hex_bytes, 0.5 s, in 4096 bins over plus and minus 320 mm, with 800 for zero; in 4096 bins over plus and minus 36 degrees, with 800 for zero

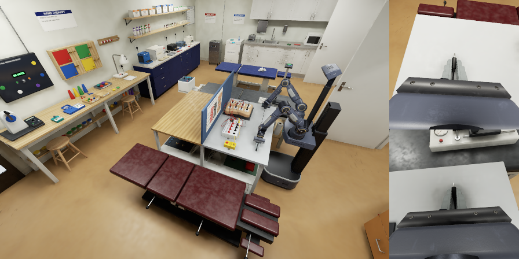R 993 1254 1967, 30 71 64, 91 0 -42, 11. L 633 1254 1163, -30 71 -64, -91 0 42, 11. Base. Camera 1270, -1 64 77, 100 2 0

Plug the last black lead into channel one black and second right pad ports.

8F173B6457F05E793DFFF91789266B7FC5EC6B7FFF800800800
